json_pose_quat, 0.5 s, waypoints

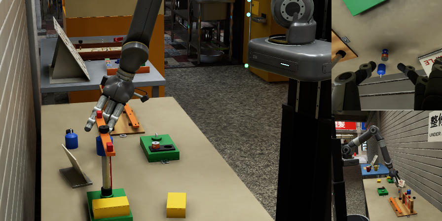R 483 -413 107, 29 -26 -92, 68 73 0, 58, tips 0 -41 175, 30 123 158, 0 40 178, -30 125 157. Base. Camera 1268 1161 714, -52 -80 -31, -84 55 -1
{"arm": {"position": [0.483, -0.413, 0.107], "rotation": [0.185, 0.361, 0.911, -0.071], "gripper": 0.058, "thumb": [0.000, -0.041, 0.175], "index": [0.030, 0.123, 0.158], "middle": [0.000, 0.040, 0.178], "ring": [-0.030, 0.125, 0.157]}, "base": [0.000, 0.000, 0.000]}

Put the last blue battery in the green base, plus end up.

{"arm": {"position": [0.500, -0.435, 0.089], "rotation": [0.188, 0.364, 0.909, -0.074], "thumb": [0.000, -0.042, 0.175], "index": [0.030, 0.125, 0.157], "middle": [0.000, 0.041, 0.178]}}
